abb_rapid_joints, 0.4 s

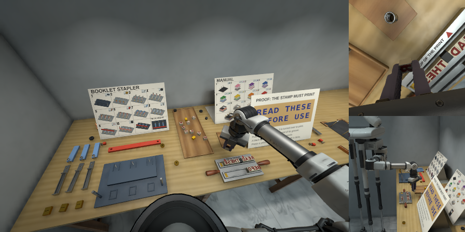R joints 90 94 -94 116 -88 85 51, 616 -236 873, 0 0 -100, -43 -90 0, 19. Torso joints 622. Base. Camera 252 7 1418, 72 6 -69, 8 -100 0
MoveAbsJ [89.6,94.5,-93.8,115.6,-87.8,84.6,51.4], vmax, fine, tool0;
g_MoveTo 18.8;
Set_torso [621.9];
Set_base [0.0,0.0,0.0];

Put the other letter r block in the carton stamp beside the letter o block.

MoveAbsJ [102.1,94.8,-94.1,120.0,-88.1,84.5,78.5], vmax, fine, tool0;
g_MoveTo 0.0;
Set_base [-0.1,0.0,0.0];
